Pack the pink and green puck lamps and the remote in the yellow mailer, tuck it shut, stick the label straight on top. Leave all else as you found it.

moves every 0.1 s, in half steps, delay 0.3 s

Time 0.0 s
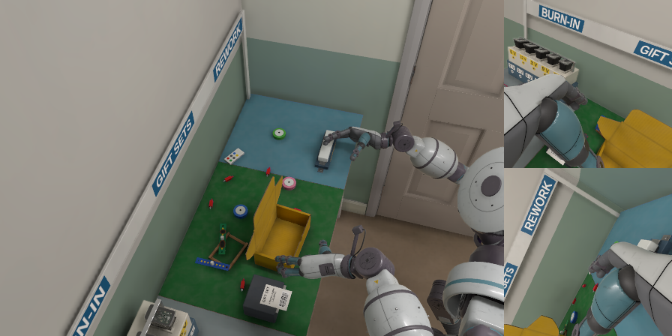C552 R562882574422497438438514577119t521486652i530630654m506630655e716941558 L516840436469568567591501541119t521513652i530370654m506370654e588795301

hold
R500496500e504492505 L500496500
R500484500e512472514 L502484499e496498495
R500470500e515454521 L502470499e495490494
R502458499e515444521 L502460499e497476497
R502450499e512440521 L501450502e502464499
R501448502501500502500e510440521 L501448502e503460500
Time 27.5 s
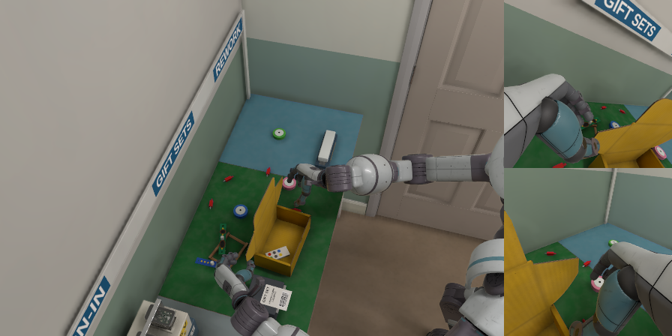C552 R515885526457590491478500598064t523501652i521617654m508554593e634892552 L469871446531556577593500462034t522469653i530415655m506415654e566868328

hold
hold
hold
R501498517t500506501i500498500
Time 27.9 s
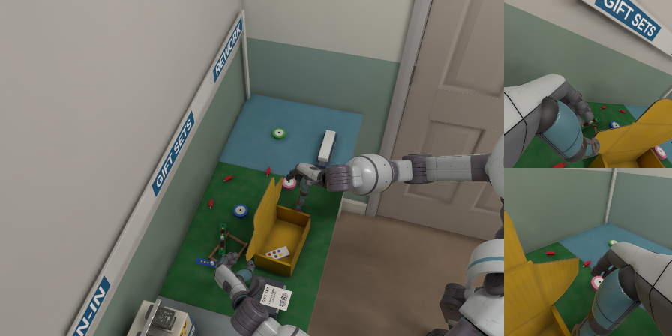C552 R515885526457590491478500598083t523487652i522626654m508554593e634892552 L469871446531556577593500462034t522469653i530415655m506415654e566868328

R504494539t500509502i500495502
R508492562500500503500t500511501i500492501
R511492578500502503500t500511500i500492500e535490541
R514506588t500511500i500491500e544490546
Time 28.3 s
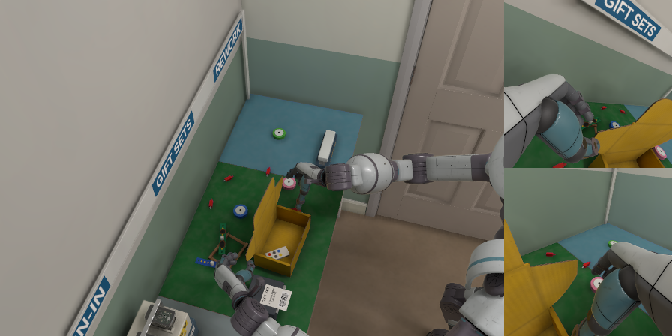C552 R515885529457590491478500598080t522490653i522626654m508554593e634892553 L469871446531556577593500462034t522469653i530415655m506415654e566868328

R513522589t500510500i500491500e551496541
R511546572t500505500i500490500e553508528
R508556553t500504500i500496500e548512517
R506554535t499504500i499496500e537512510
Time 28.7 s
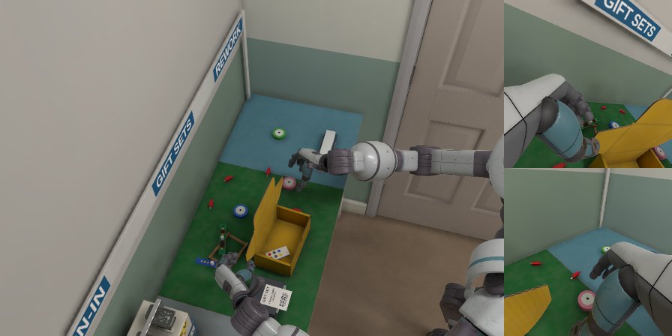C552 R518885546456589491479500598060t522504653i522615655m508554593e642890560 L469871446531556577593501462034t522469653i530415655m506415654e566868328

R504536523t500499500i499500500
R502520512t500502500i500496500m500500499
Rt500500499i500499500m500500501
R500500500t500501500
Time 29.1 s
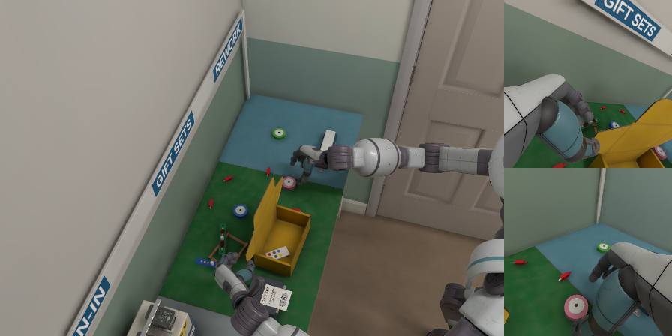C552 R520896556456589491479500598051t521509653i521607655m508554593e651892565 L469871446531556577593500462034t522469653i530415655m506415654e566868328

Rt500504500i501496500m500500499
R497502500t500502500i500499500m500501500
R492516499t500504500i500498500m500500499
R485532497t500499500i500501500m500500501
R479542494
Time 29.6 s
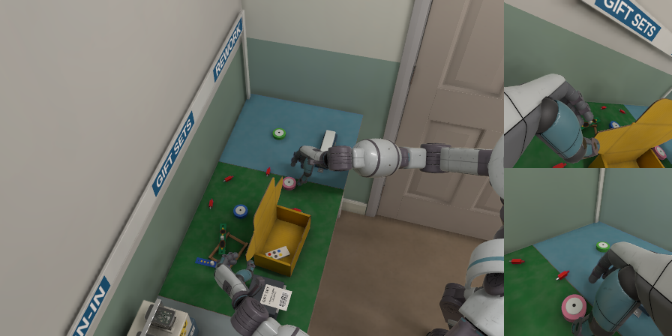C552 R520897557456589491479500598049t522510653i521605655m508554593e653892565 L469871446531556577593501462034t522469653i530415655m506415654e566868328

R476544494
R481538496498500501500e497506490
R485530497
R489524499
